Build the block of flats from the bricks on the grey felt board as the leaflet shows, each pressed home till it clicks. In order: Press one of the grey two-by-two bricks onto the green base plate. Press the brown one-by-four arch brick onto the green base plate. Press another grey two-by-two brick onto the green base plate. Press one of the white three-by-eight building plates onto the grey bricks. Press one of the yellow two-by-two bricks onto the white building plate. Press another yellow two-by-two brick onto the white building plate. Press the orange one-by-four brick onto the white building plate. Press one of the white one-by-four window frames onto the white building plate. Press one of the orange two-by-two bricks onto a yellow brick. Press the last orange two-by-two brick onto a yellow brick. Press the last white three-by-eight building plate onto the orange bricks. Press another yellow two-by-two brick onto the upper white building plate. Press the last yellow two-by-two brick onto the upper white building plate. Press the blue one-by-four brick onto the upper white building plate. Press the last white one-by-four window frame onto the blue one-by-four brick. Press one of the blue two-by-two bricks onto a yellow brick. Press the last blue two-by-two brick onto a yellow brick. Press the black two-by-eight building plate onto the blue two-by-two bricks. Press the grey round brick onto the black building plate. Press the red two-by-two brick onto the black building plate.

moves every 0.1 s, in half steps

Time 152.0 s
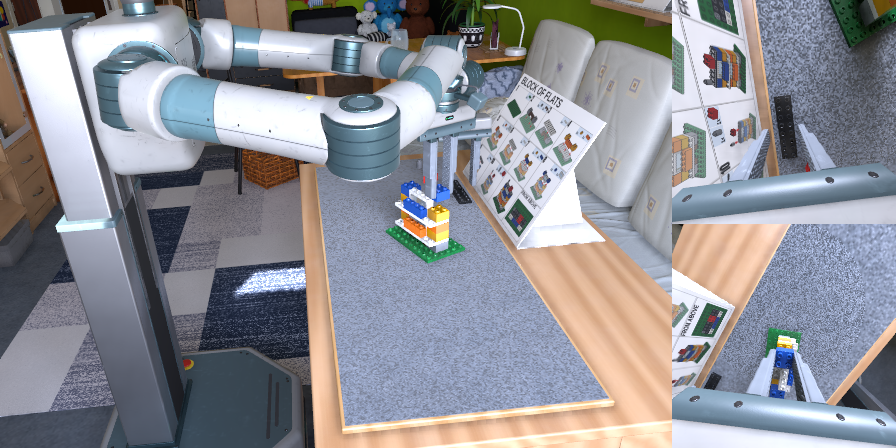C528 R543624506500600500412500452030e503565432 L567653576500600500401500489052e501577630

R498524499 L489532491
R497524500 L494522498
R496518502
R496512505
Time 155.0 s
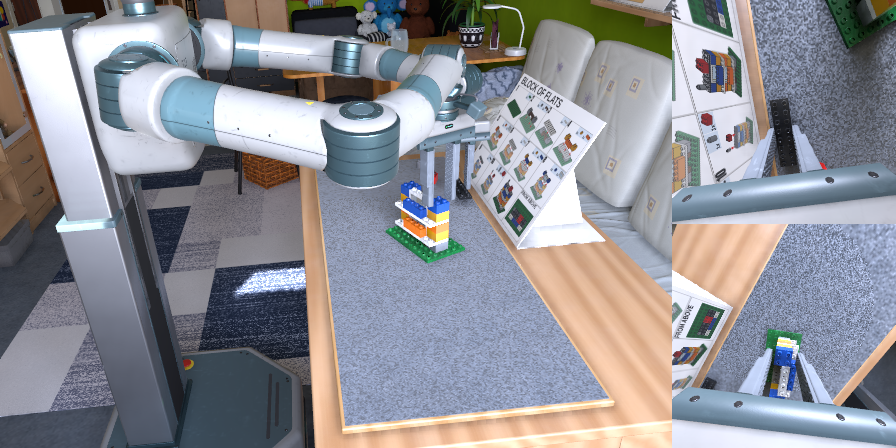C528 R543626505500600500412500452043e502567431 L566652575500600500401500490031e500578630

R504446423 L471402450500492500500
R506462386 L457402417500484500500
R507480363 L446412393502480501500
R509496354 L437428378500476503500
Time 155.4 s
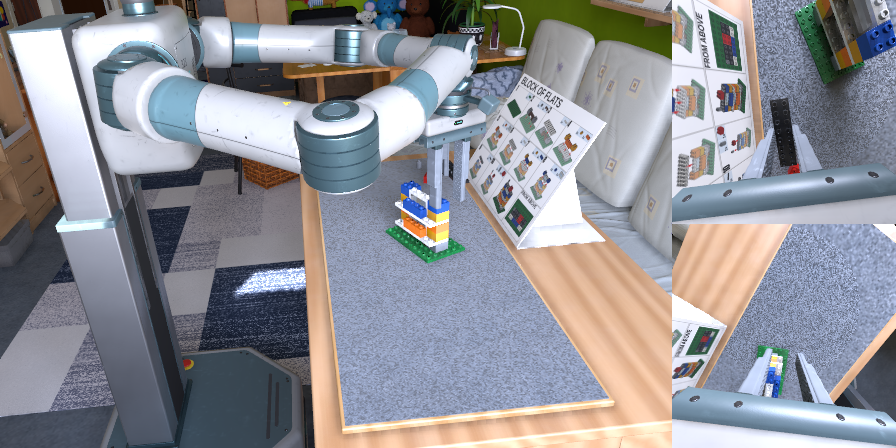C528 R544620486500600501412500452043e495564420 L559636561501600500402501480031e502570627

R510502353 L435436371499474502500
R510504356e439496432 L434442373500472500500
R508502359e442494439 L434442373500472500500
R508502371e445494447 L434442373500472500500
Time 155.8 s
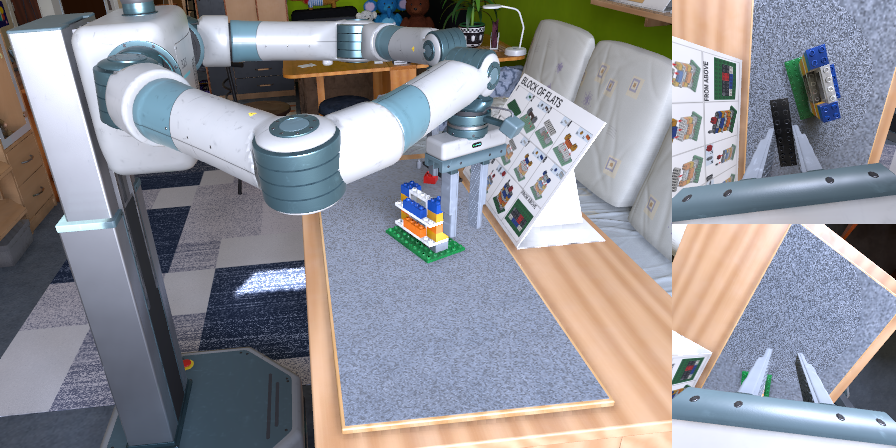C528 R546621461500600501412500452043e484563406 L548626538500600501407500464031e505565614

R506500386 L433446374499474502500e506482401
R504500413 L439464385500478500500e501490408
R503500440 L448488403499484502500e498506418
R503498468 L466516438
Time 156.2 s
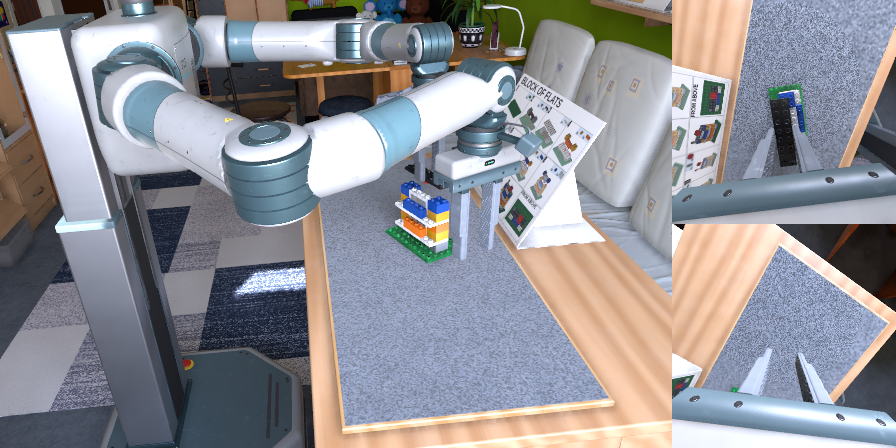C528 R547622446500600501412500452043e477563400 L538621519500600501412500453031e506563598

L481530469498496499500
R498498499 L492528494
hold
L497502503
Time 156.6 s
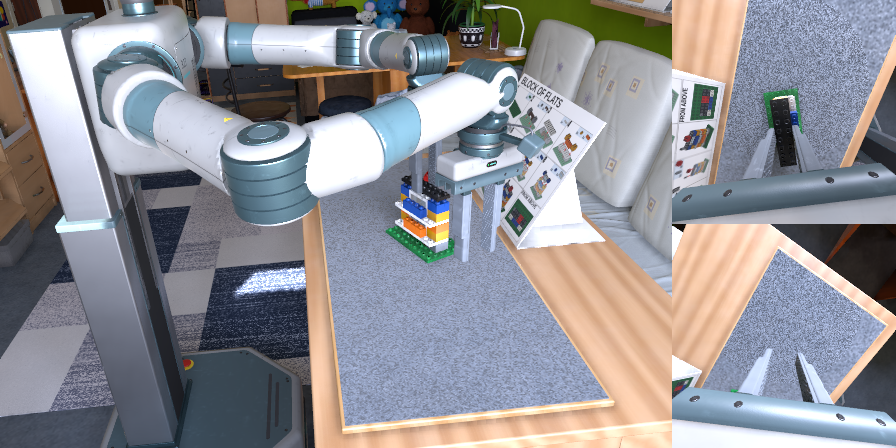C528 R547622445500600500412500452043e476562399 L537625516500600500412500452031e506566595

hold
hold
hold
hold
R499496504 L499498504
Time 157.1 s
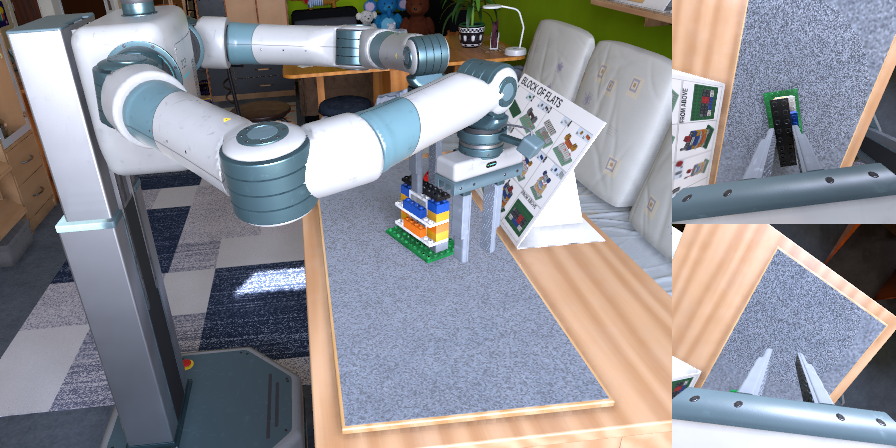C528 R547622445500600500412500452043e476562399 L537625516500600500412500452031e506566595

L498498506
hold
R497496503
hold
hold
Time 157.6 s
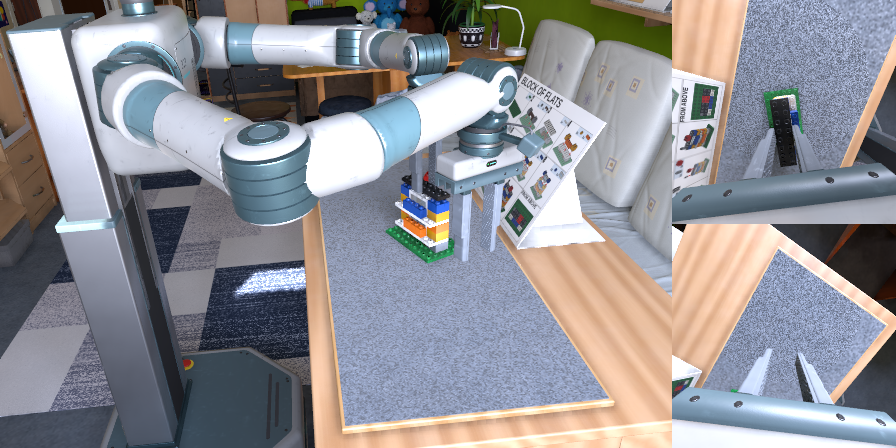C528 R548622445500600500412500452043e476562399 L537625517500600500412500452031e506566596

L496500502
L495504503
L495506503
L496508505
L497506503
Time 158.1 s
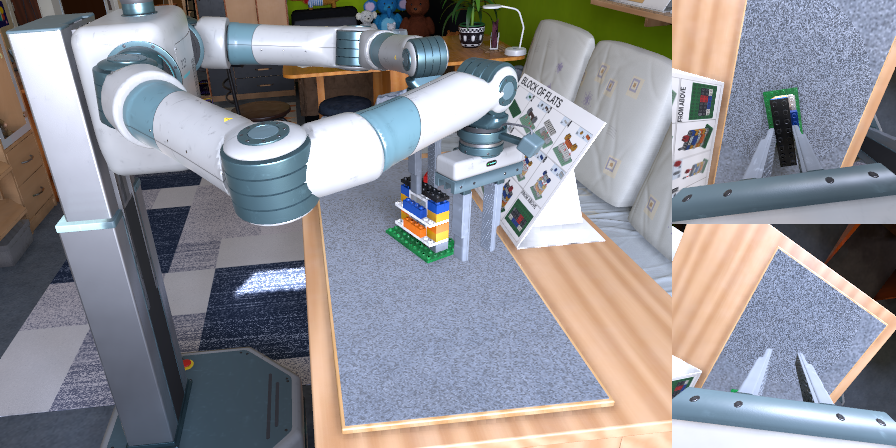C528 R548622445500600500412500452043e476562399 L537626517500600500412500452031e506567596

L499504502
L499502502
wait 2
L499514502
L497524500
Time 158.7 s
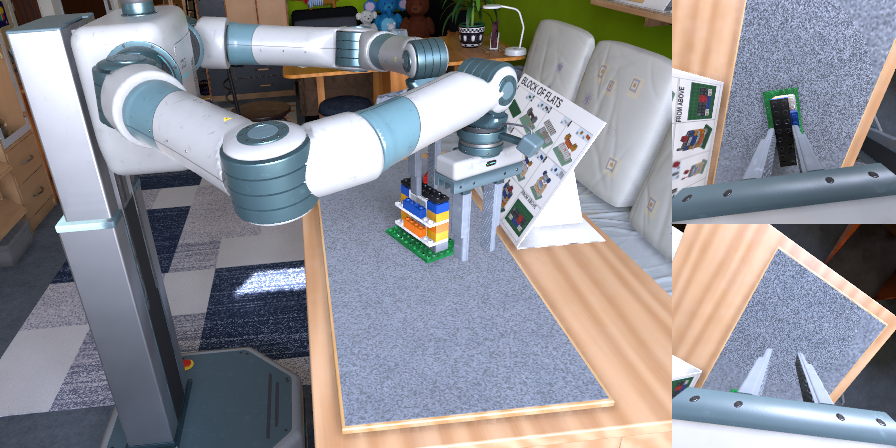C528 R547622445500600500412500452043e476562399 L537627517500600500412500452031e505567596

L497532500
L499540502
hold
hold
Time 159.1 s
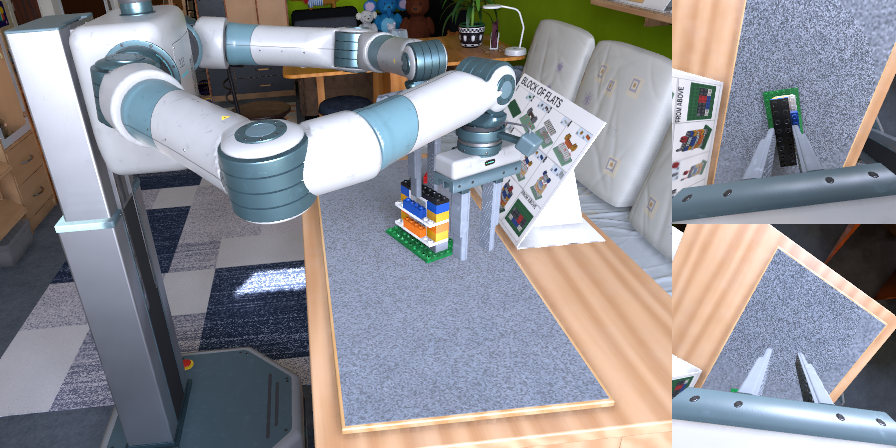C528 R547622445500600500412500452043e476562399 L537628517501600500412501452031e505568596

hold
L497522503
L497512503
L497504503
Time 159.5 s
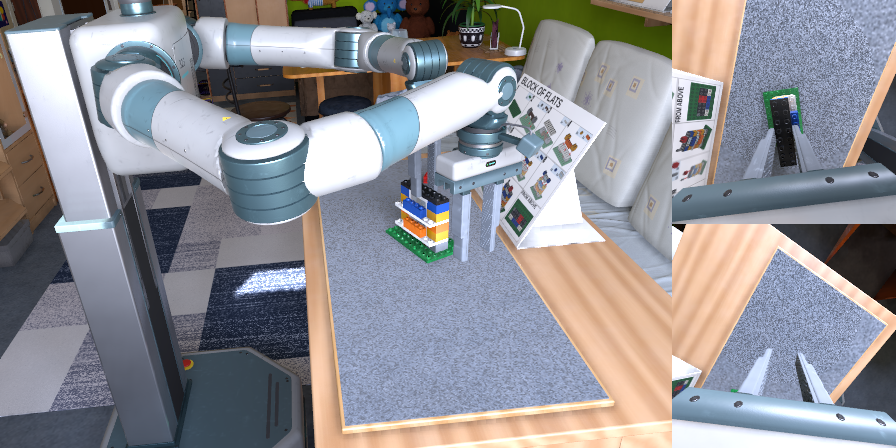C528 R547622445500600500412500452043e476563399 L537628517501600500412501452031e505568596

L496500502
L496498502
L496498502500500503512
hold
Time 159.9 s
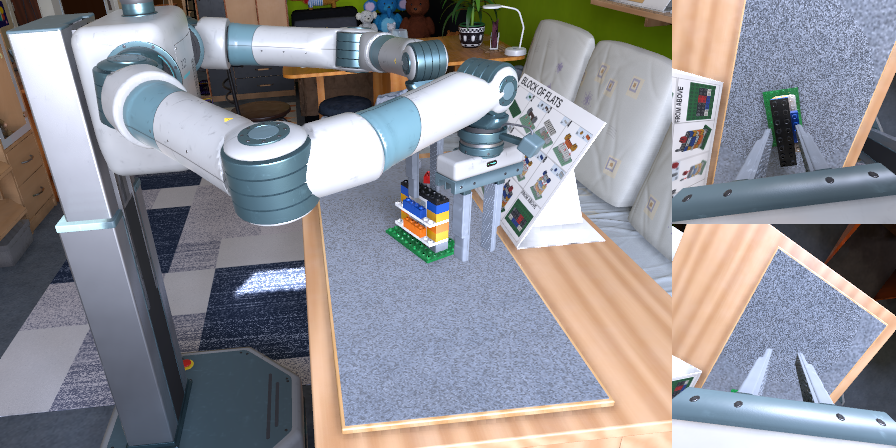C528 R548622445500600500412500452043e476562399 L537628517500600500412500452043e505568596

L496494502
L497476503500500500500
L498458512498502499500
L501454545498512499500
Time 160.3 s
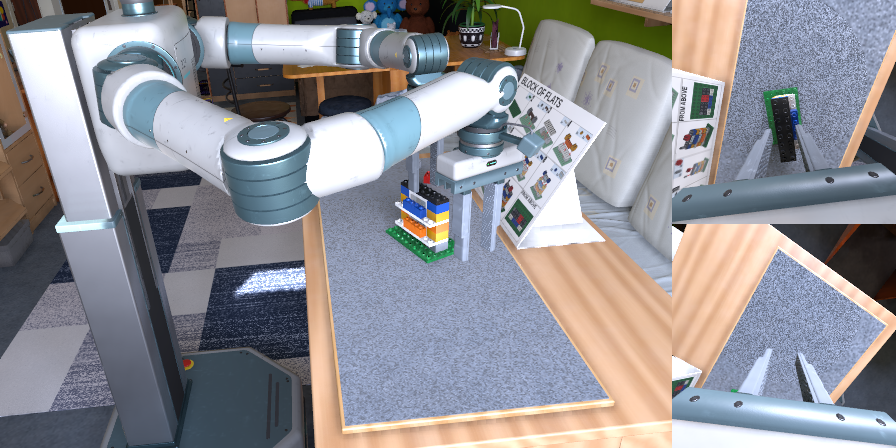C528 R548622445500600500412500452043e476562399 L537623518500600500412500453043e506566596

L505464585500526500500
L510488623500540500500
L512508640500550500500
L511526647500558500500
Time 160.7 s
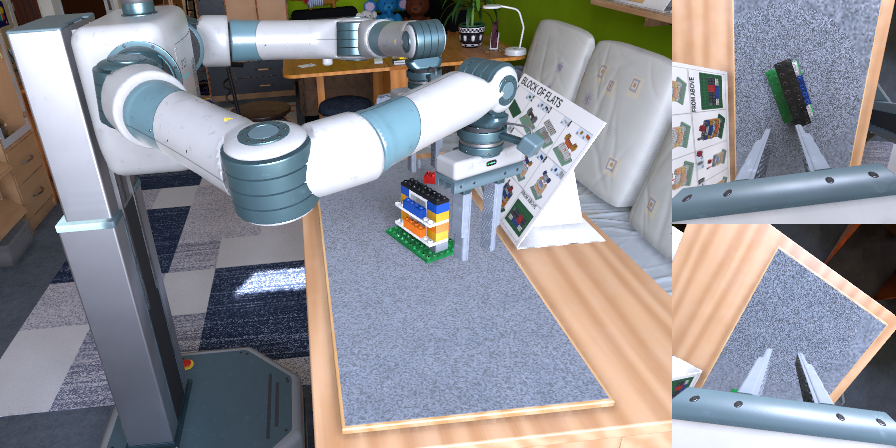C528 R548622445500600500412500452043e476562399 L539622538501600499403500475043e505564613

L511532644502564501493
L511532641502566501500
L509530637502566501500
L510530635502566501500
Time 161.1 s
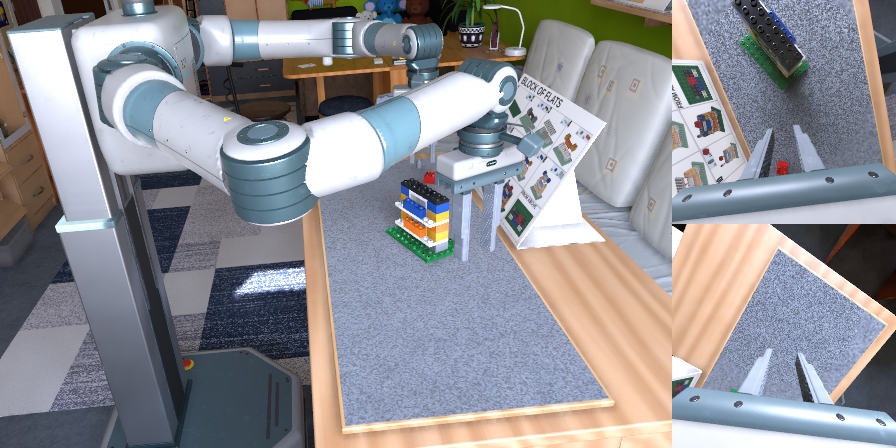C528 R547622445500600500412500452043e476562399 L541628562500600500401500514036e501567634

L510530635500566500500
L510530635500566500500
L510530635500566500500
L510532638502566501500
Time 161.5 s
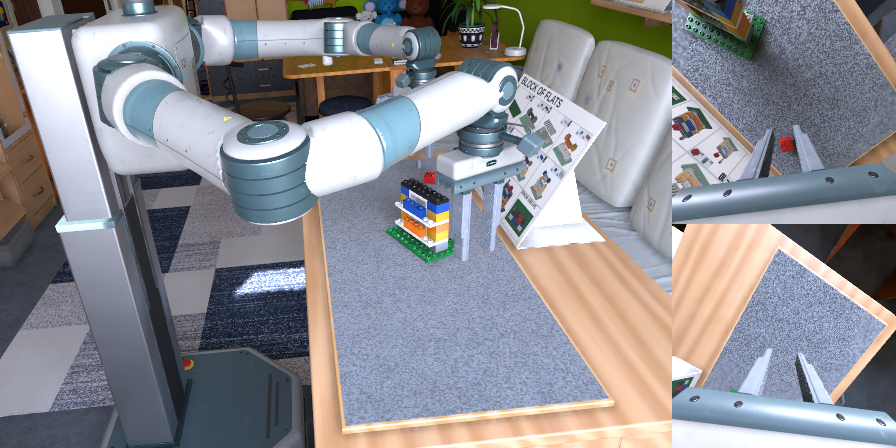C528 R547622445500600500412500452043e476562399 L543633585500600499414500551036e493569652

L512532642503566500500
L512532645501564498500
L511532641500560500500
L508536629500552500500
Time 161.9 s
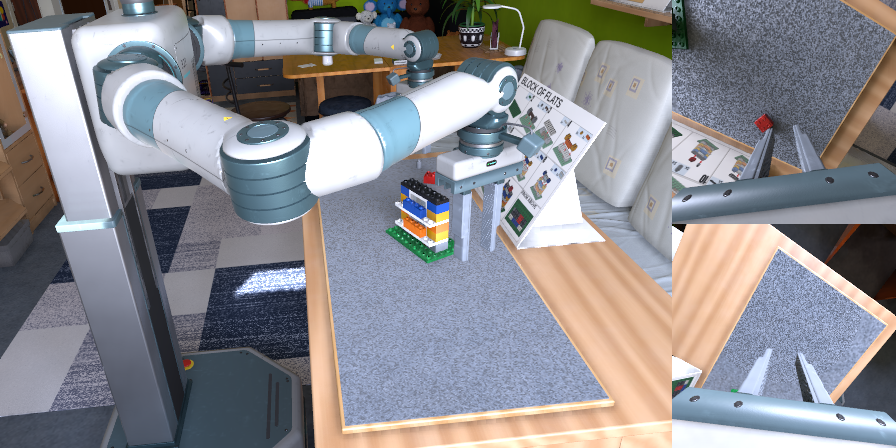C528 R547622445500600500412500452043e476562399 L546639609500600500439500579036e484570666

L507540607500542500500
L504542571501526498500
L502540538501514498500
L500526513
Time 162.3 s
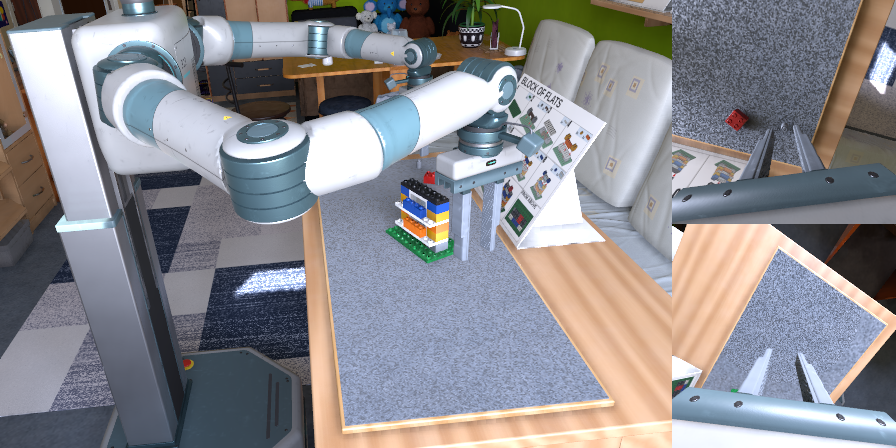C528 R547622445500600500412500452043e476562399 L547646621500600500452500588036e479573672

L499514504
hold
hold
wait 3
L498496499
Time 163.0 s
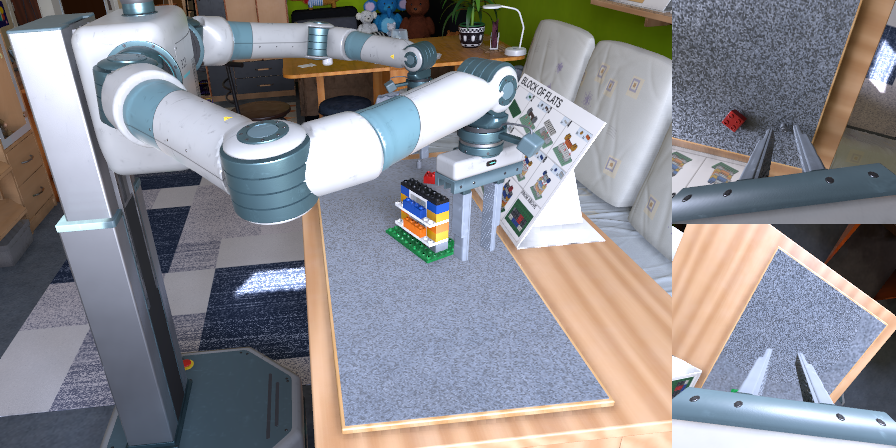C528 R547622445500600500412500452043e476562399 L547647621500600500452500588036e478574672

hold
L497498497
hold
hold
hold
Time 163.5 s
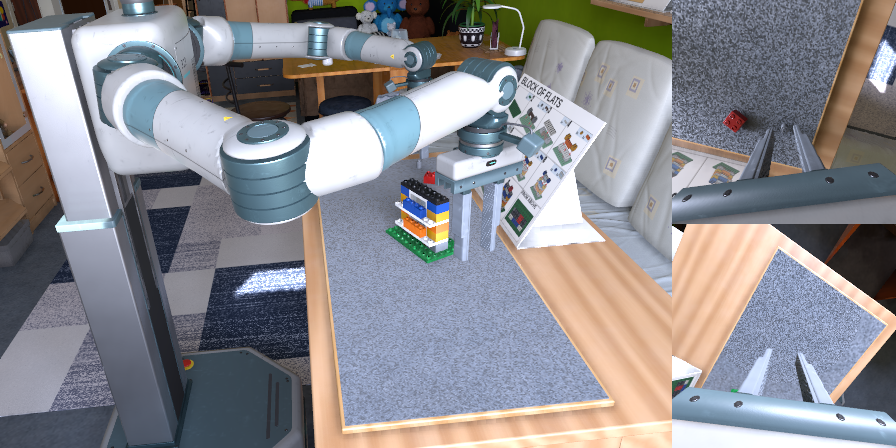C528 R547622445500600500412500452043e476562399 L547647621500600500452500588036e478574672

L499514502
L499530502
L497540503
L497536503
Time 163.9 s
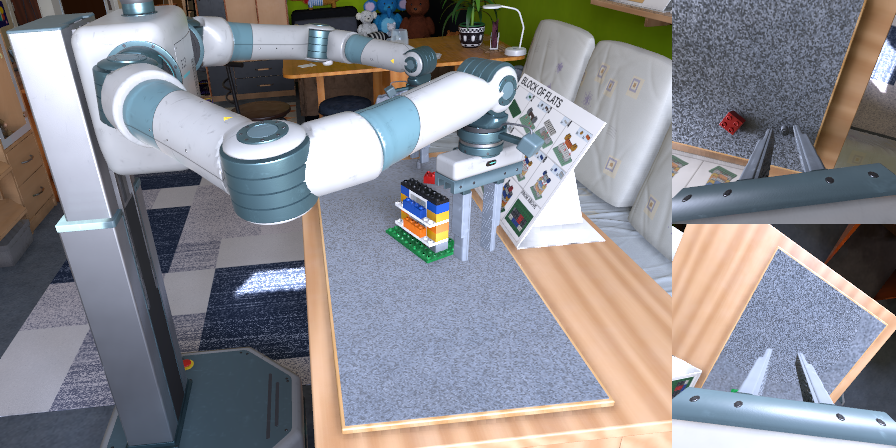C528 R547622445500600500412500452043e476562399 L547651621500600500452500588036e478576672

L499524502
hold
hold
L497498500500500500464
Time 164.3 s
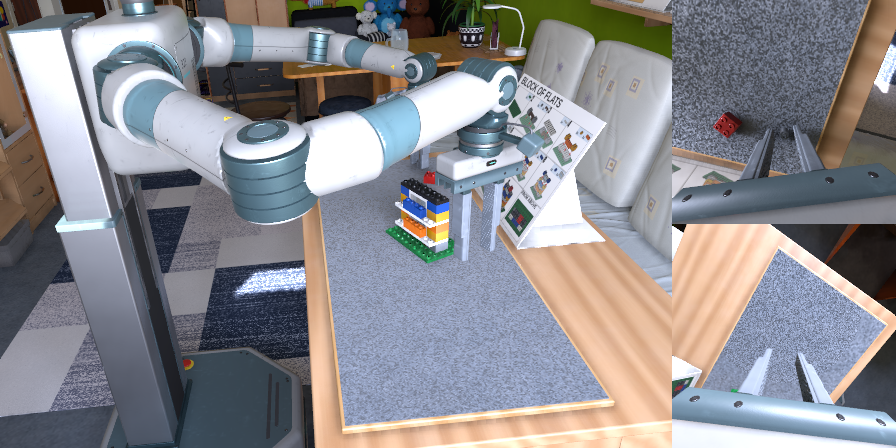C528 R547622445500600500412500452043e476562399 L547655621500600500452500588036e478577671

hold
hold
hold
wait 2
L499478502
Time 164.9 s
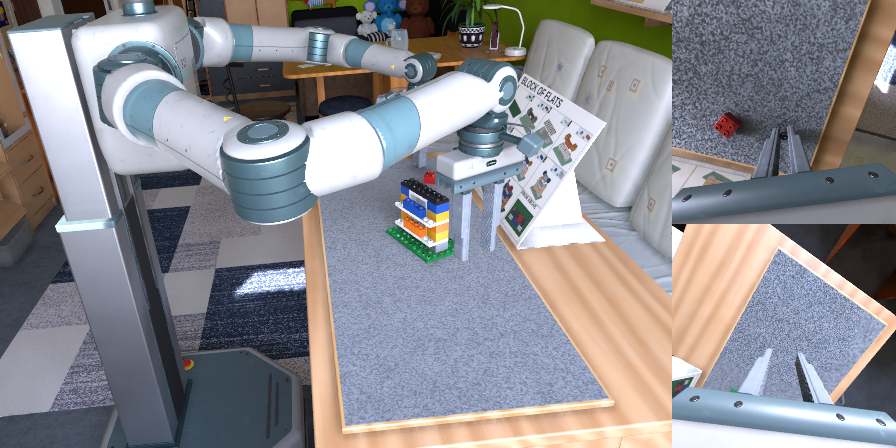C528 R547622445500600500412500452043e476562399 L547654621500600500452500588014e478577671

L498454496
L493428471
L487416437
L481422401
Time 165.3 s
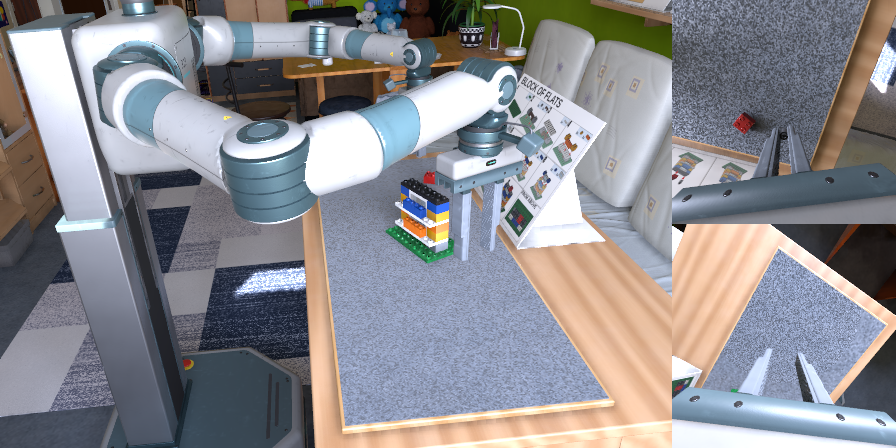C528 R547622445500600500412500452043e476562399 L546643615501600500452500588014e480573671

L477432377
L474446365
L475452360
L474456359
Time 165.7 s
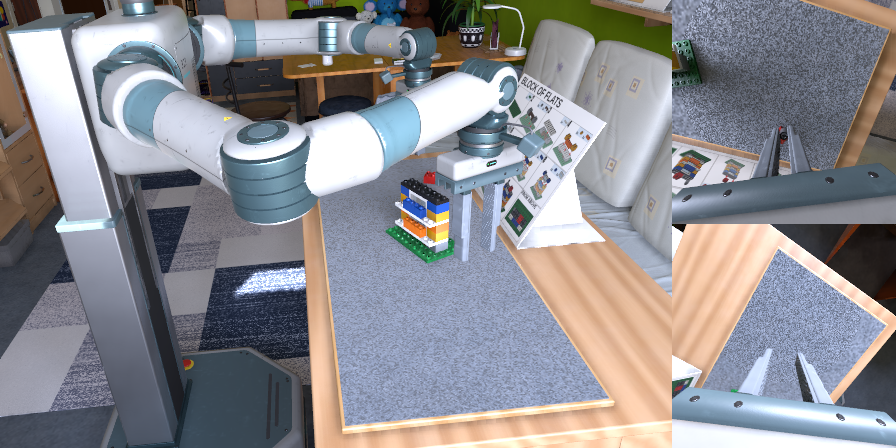C528 R548622445500600500412500452043e476562399 L542634591500600500452500588014e488569660

L474454359
L474454359
L474456359
L474456359
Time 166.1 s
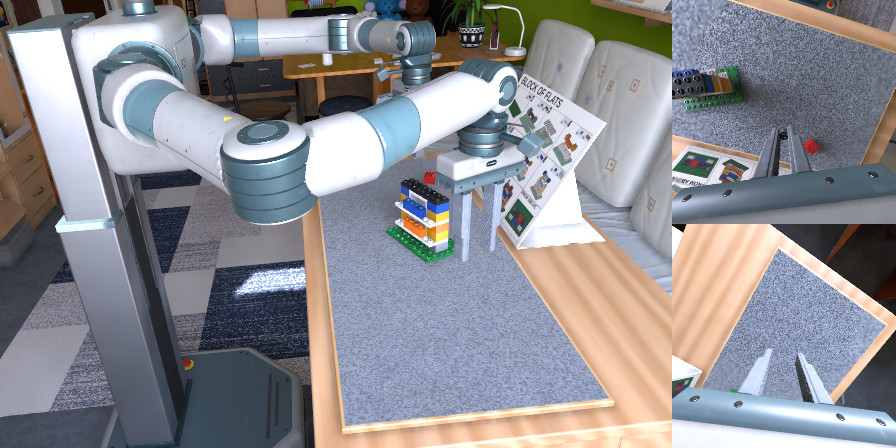C528 R547622445500600500412500452043e476562399 L538626567500600500452500588014e497566644

L472456361
L472456361
L474458362
L477470374
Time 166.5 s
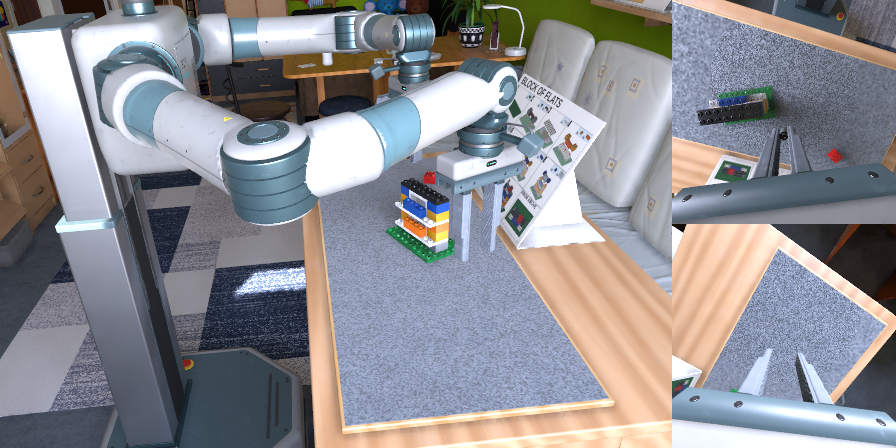C528 R548622445500600500412500452043e476562399 L534620545500600501452500588014e504562624

L480484393
L486506429
L491522464
L495524491
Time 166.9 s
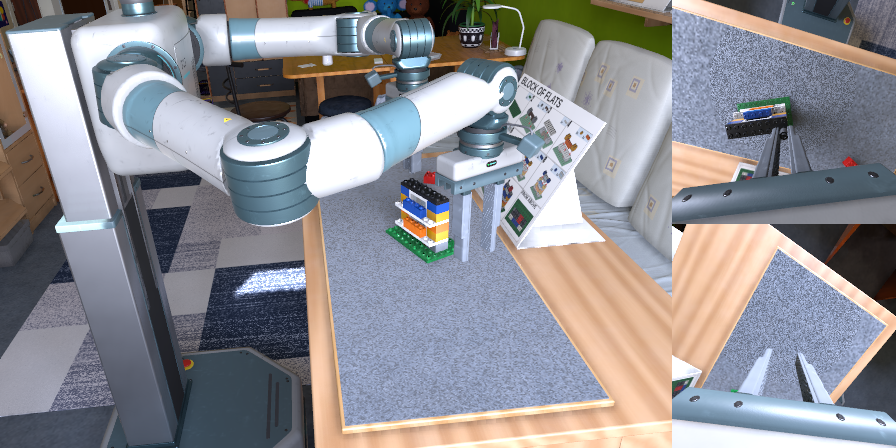C528 R547622445500600500412500452043e476562399 L532620530500600500452500588014e506561611

hold
hold
hold
hold
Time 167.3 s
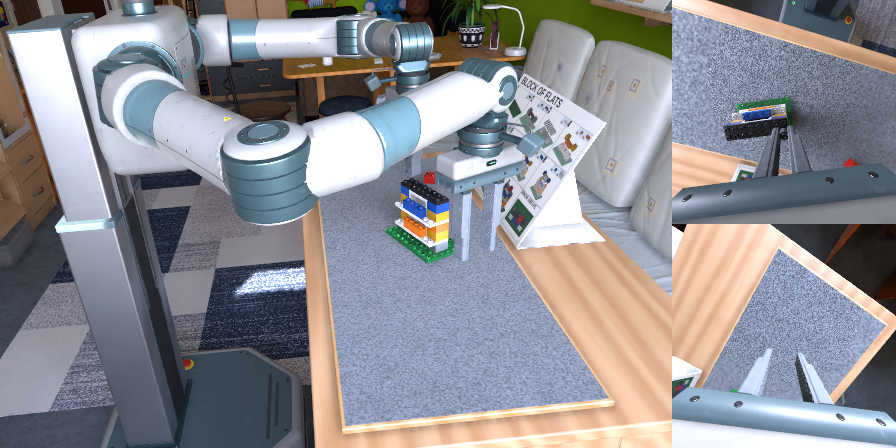C528 R548622445500600500412500452043e476562399 L532622530500600500452500588014e506563611

L497502500
L496504502
L496506502
L497506503
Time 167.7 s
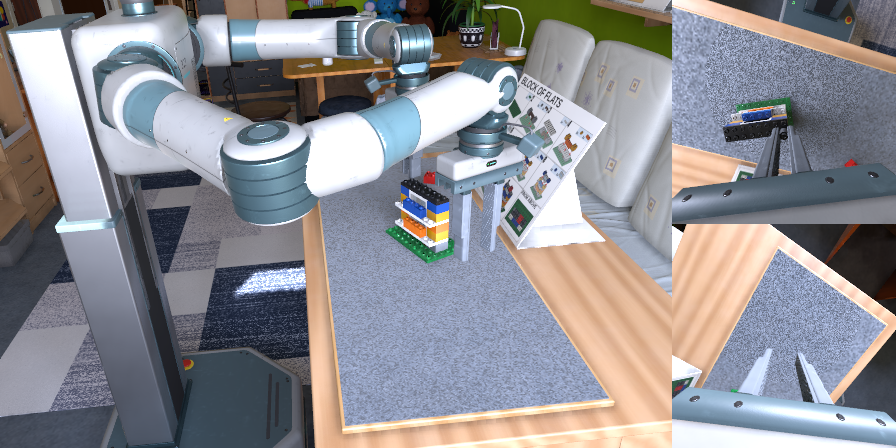C528 R547622445500600500412500452043e476562399 L532622530500600500452500588014e506563611

L497506503
L499506502
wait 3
L499502502
hold
L499502504
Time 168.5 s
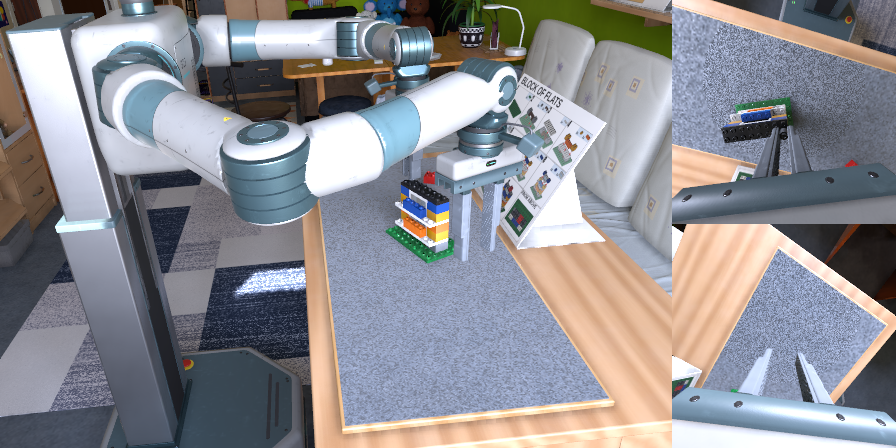C528 R547622445500600500412500452043e476562399 L532623530500600500452500588014e506564611

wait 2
L499504504
L499508502
L499510502
L499512502
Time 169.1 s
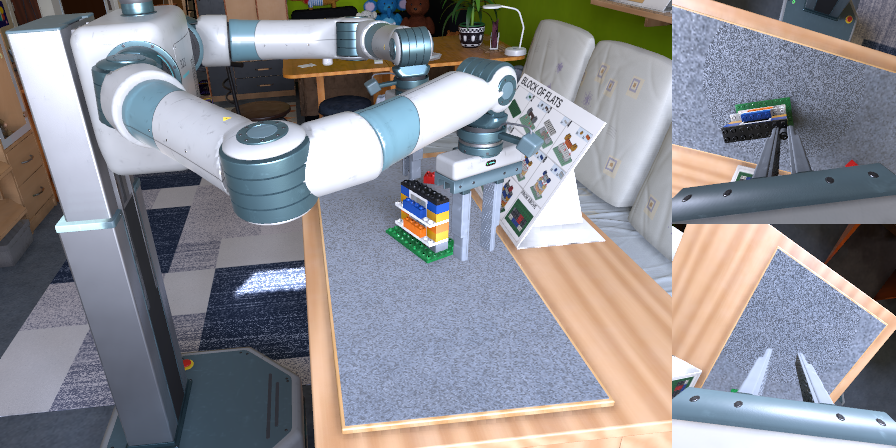C528 R547622445500600500412500452043e476562399 L532623530500600500452500588014e506564611

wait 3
L497508500
L497502500
L499502502
hold
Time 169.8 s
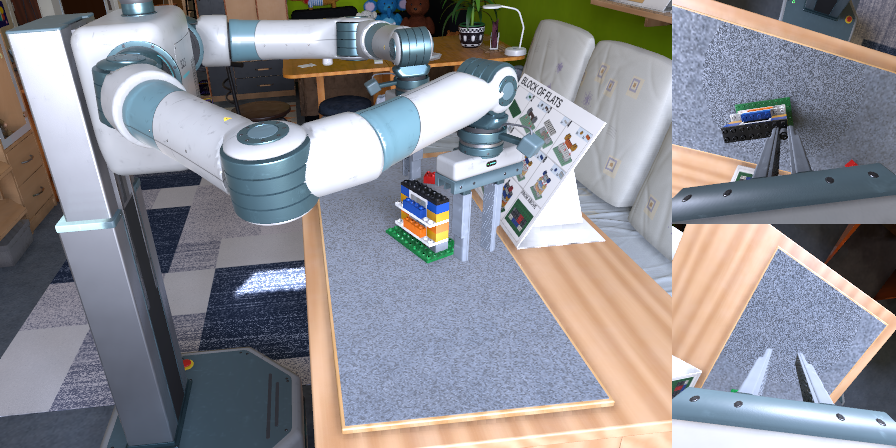C528 R548622445500600500412500452043e476562399 L532623530500600500452500588014e506564611

L497502503
L499502504
hold
hold
L499506504
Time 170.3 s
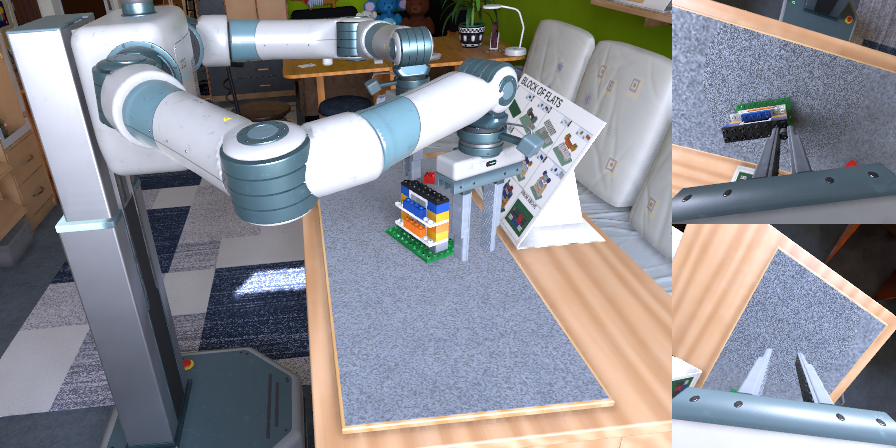C528 R547622445500600500412500452043e476562399 L532623530500600500452500588014e506564611

L497508503
L497512503
L499514502
hold
hold
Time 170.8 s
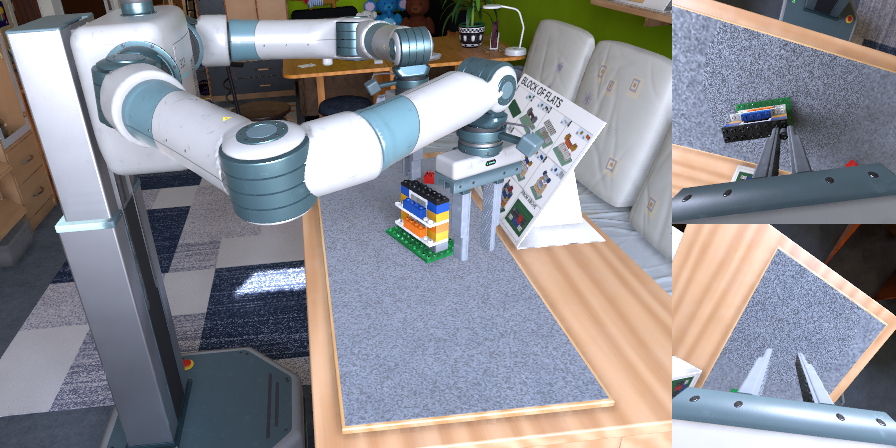C528 R547622445500600500412500452043e476562399 L532623530500600500452500588014e506564611

hold
L499508502
L497502500
hold
L499502502
hold
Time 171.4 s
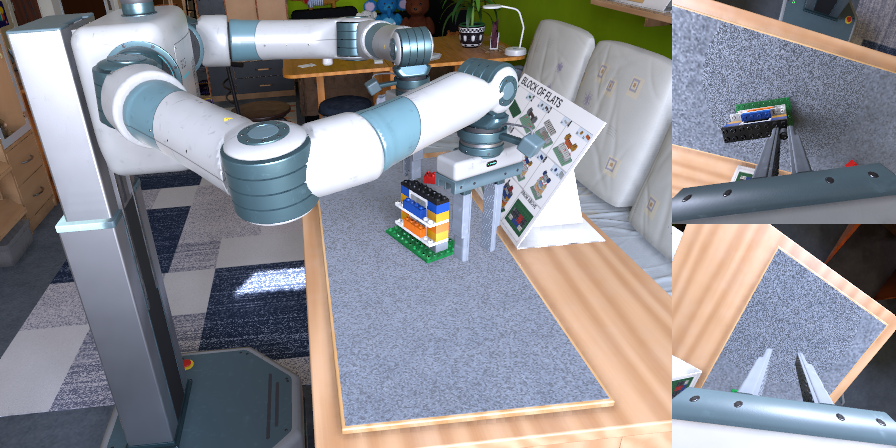C528 R548622445500600500412500452043e476562399 L532623530500600500452500588014e506564611

L500502503
hold
L499502504
hold
L496502505
hold
L495502503
hold
L494502501
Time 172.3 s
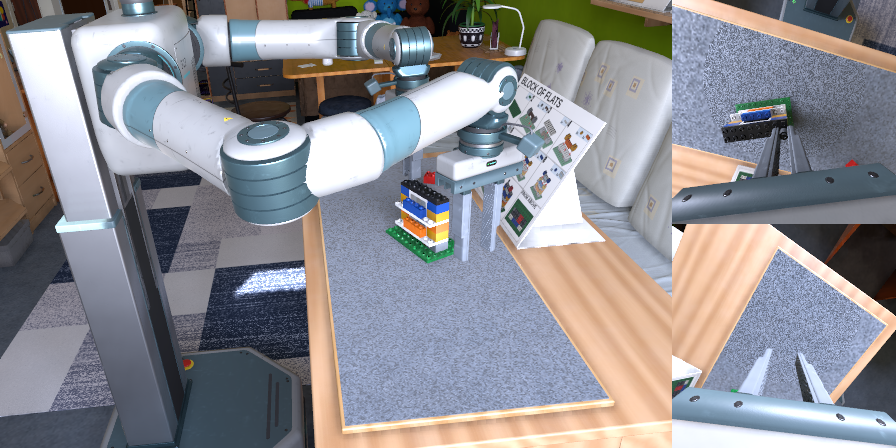C528 R547622445500600500412500452043e476562399 L532623530500600500452500588014e506564611

L496502499
hold
L498502499
L500502500
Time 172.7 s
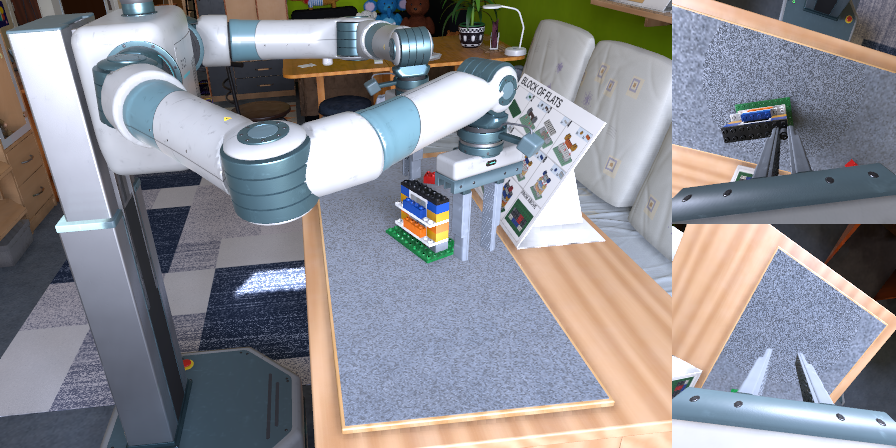C528 R547622445500600500412500452043e476562399 L532623530500600500452500588014e506564611

L502502501
hold
L500506503
L497510503
L497512503
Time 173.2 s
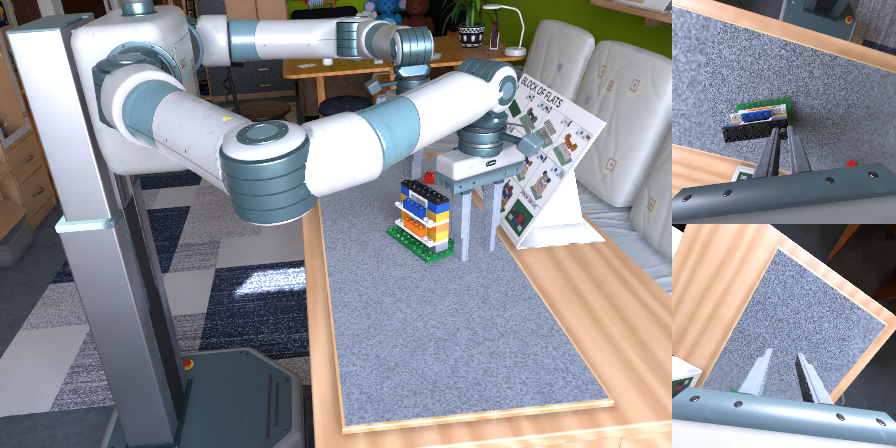C528 R547622445500600500412500452043e476562399 L532623530500600500452500588014e506564611

L497514503
L497516503
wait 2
L496508502
L497504500
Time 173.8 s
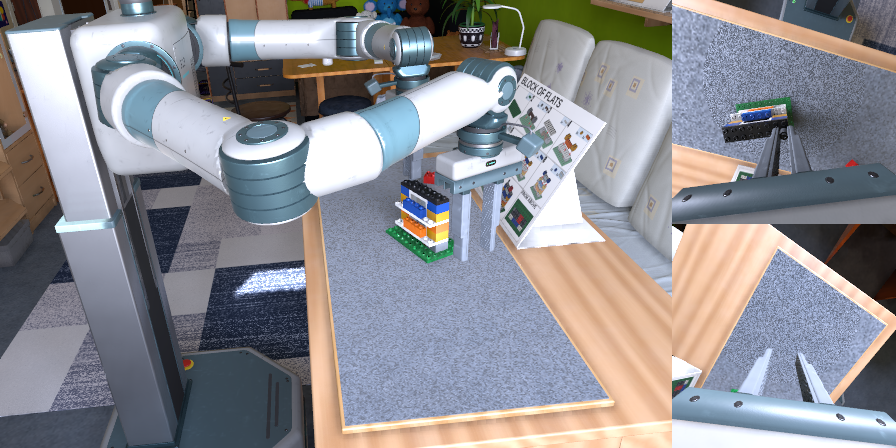C528 R547622445500600500412500452043e476562399 L532623530500600500452500588014e506564611

L496502502
L496502505
hold
hold
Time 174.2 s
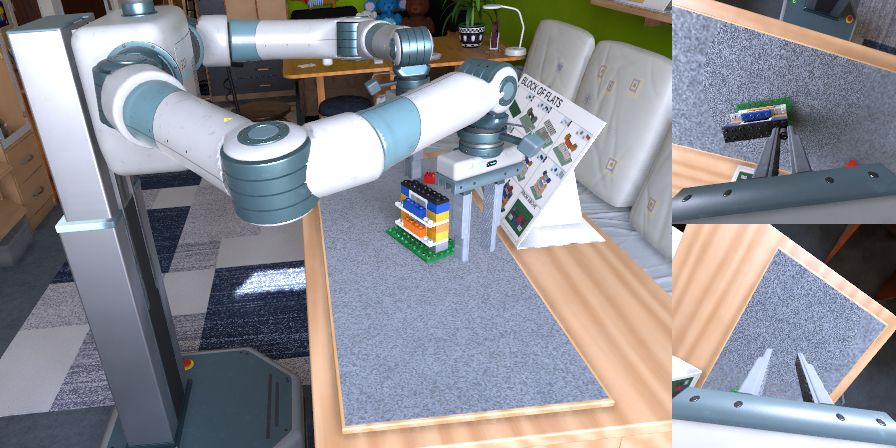C528 R548622445500600500412500452043e476562399 L532623530500600500452500588014e506564611

L495502506
hold
L496506505
L497510503
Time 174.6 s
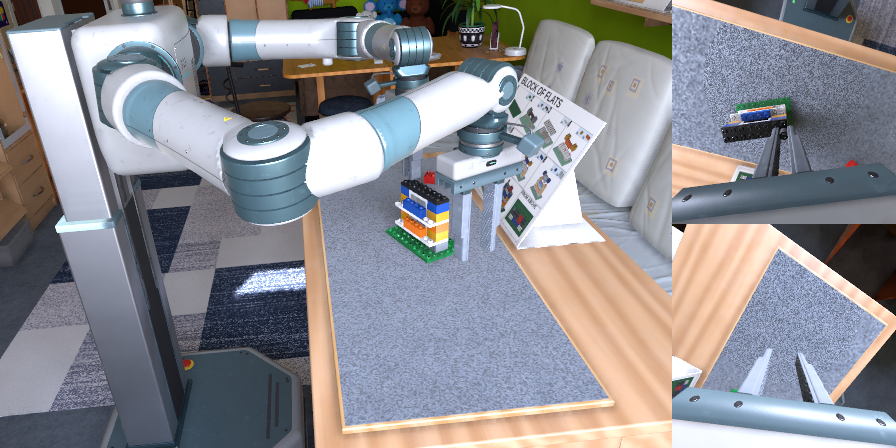C528 R547622445500600500412500452043e476562399 L532623530500600500452500588014e506564611

L499514502
L499516502
hold
hold
hold
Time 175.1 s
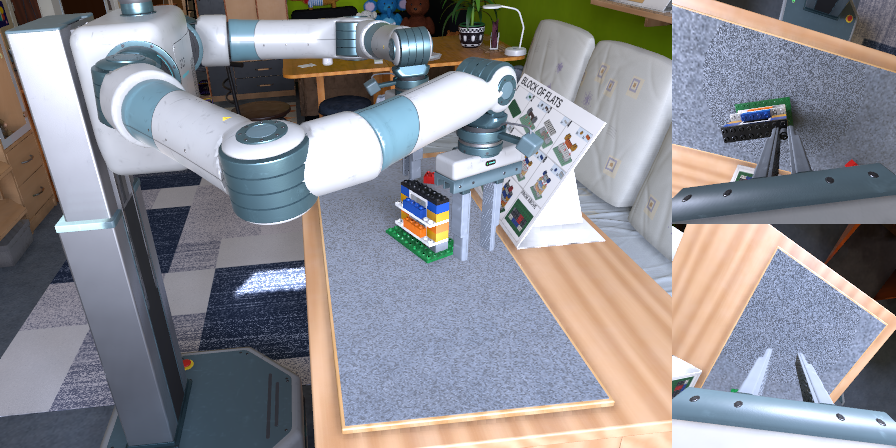C528 R547622445500600500412500452043e476562399 L532623530501600500452500588014e506564611

L499508502
L499502502
L499500502
hold
hold
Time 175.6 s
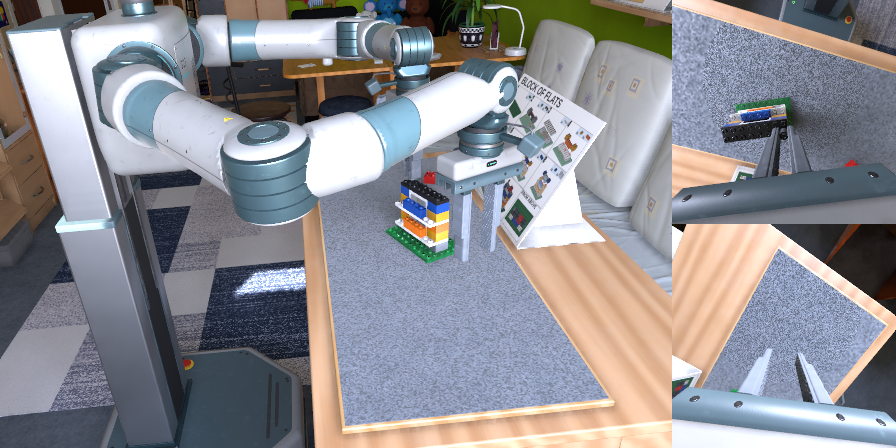C528 R548622445500600500412500452043e476562399 L532623530500600500452500588014e506563611

L496500502
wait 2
L496502502
L496504502
hold
